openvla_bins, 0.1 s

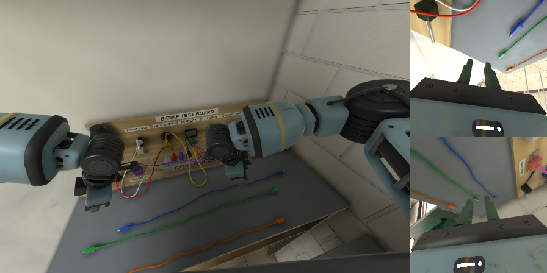R 144 128 492, 52 56 65, 7 -78 62, 27. L -323 193 400, -49 74 47, 46 67 -58, 27. Base. Head -4 40. Camera 523, 0 -77 -64

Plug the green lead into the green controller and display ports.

140 133 129 123 129 114 62 132 138 126 120 126 138 63 128 128 128 128 128
